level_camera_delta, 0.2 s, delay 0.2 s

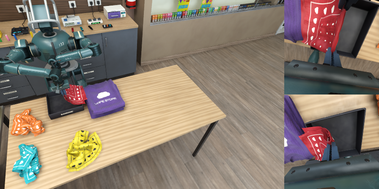R -523 945 889, -2 99 11, -91 2 -42, 3. L -573 946 1001, 8 99 -8, -91 3 -42, 4. Base. Camera 1102, 4 72 70, 100 -6 0

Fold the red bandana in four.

R471530486501500496497 L470530486502500497503 B500500500
